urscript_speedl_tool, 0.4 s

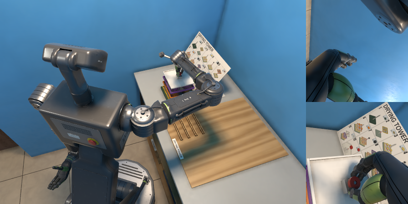R 154 856 942, 0 100 -1, 45 1 89, 20, tips 15 30 125, 24 64 125, 6 64 125, -9 41 57, -21 41 52. L -580 1154 402, -34 -75 -57, 8 -62 78, 96, tips 15 12 123, 21 -106 124, 4 -106 125, -13 -107 122, -28 -104 102. Base. Camera 1854, -1 77 64, 100 1 0

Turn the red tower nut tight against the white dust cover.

speedl(in_tool([0.000, 0.000, 0.000, -0.01, 0.02, 1.96]), a=5) # right
rq_move(243) # right
set_thumb([0.000, 0.000, 0.000]) # right
set_index([0.000, 0.000, 0.000]) # right
set_middle([0.000, 0.000, 0.000]) # right
set_ring([0.000, 0.003, -0.003]) # right
set_little([0.000, 0.000, 0.000]) # right
speedl(in_tool([-0.001, 0.000, 0.000, 0.00, 0.00, 0.00]), a=5) # left
rq_move(0) # left
set_thumb([0.000, 0.000, 0.000]) # left
set_index([0.000, 0.000, 0.000]) # left
set_middle([0.000, 0.000, 0.000]) # left
set_ring([0.000, 0.000, 0.000]) # left
set_little([0.000, 0.000, 0.000]) # left
set_base([0.000, 0.000, 0.000])
